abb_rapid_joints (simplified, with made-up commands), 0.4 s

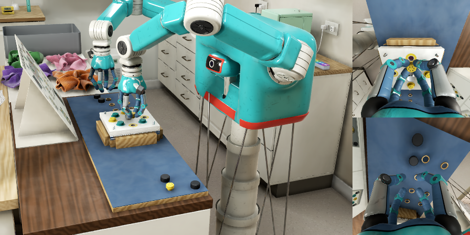R joints 89 73 -89 109 99 -76 -98, 439 -305 88, -1 0 -100, -87 50 1, 34, tips 0 -24 123, 24 0 123, 0 24 123, -24 0 123. L joints 120 28 -112 91 -54 59 111, 436 30 111, -1 0 -100, 74 67 -1, 14, tips 0 14 122, 14 0 122, 0 -14 122, -14 0 122. Torso joints 447. Base. Camera 847 1300 656, -37 -84 -39, -92 39 3
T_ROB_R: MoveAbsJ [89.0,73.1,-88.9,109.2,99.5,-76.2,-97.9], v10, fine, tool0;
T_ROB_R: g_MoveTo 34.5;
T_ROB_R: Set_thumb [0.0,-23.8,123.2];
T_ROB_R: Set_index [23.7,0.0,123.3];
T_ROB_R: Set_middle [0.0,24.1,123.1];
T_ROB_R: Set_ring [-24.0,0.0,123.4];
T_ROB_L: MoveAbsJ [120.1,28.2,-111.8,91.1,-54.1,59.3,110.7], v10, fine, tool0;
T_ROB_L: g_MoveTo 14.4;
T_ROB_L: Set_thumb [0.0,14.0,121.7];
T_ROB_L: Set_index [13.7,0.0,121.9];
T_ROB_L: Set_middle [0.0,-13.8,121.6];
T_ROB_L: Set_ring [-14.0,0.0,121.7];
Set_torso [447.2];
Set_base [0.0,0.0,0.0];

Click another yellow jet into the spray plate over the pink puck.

T_ROB_R: MoveAbsJ [86.6,76.5,-89.3,107.6,98.9,-75.4,-108.6], v100, fine, tool0;
T_ROB_R: Set_thumb [0.0,-23.3,122.9];
T_ROB_R: Set_index [23.9,0.0,122.8];
T_ROB_R: Set_middle [0.0,24.3,122.8];
T_ROB_R: Set_ring [-23.7,0.0,123.0];
T_ROB_L: MoveAbsJ [120.1,28.3,-111.8,91.1,-54.1,59.4,110.6], v10, fine, tool0;
T_ROB_L: g_MoveTo 0.0;
T_ROB_L: Set_thumb [0.0,-6.5,108.2];
T_ROB_L: Set_index [-15.8,0.0,100.4];
T_ROB_L: Set_middle [0.0,14.2,101.5];
T_ROB_L: Set_ring [15.0,0.0,101.6];
